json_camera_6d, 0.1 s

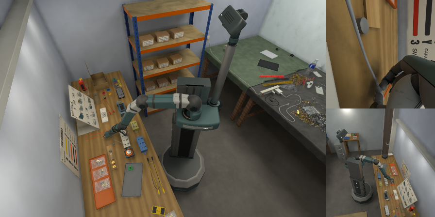R -498 231 1541, -40 12 91, -79 46 -40, 2, tips 18 34 106, 18 57 108, 6 44 64. Base. Camera 1311, 0 -67 -75
{"arm": {"position": [-0.498, 0.231, 1.541], "rotation": [0.461, 0.883, 0.089, -0.794, 0.456, -0.403], "gripper": 0.002, "thumb": [0.018, 0.034, 0.106], "index": [0.018, 0.057, 0.108], "middle": [0.006, 0.044, 0.064]}, "base": [0.000, 0.000, 0.000]}

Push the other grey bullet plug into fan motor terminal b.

{"arm": {"position": [-0.498, 0.221, 1.530], "rotation": [0.461, 0.883, 0.089, -0.793, 0.455, -0.404], "gripper": 0.000, "thumb": [0.018, 0.036, 0.105], "index": [0.019, 0.054, 0.107], "middle": [0.006, 0.044, 0.065]}, "base": [0.000, 0.000, 0.000]}
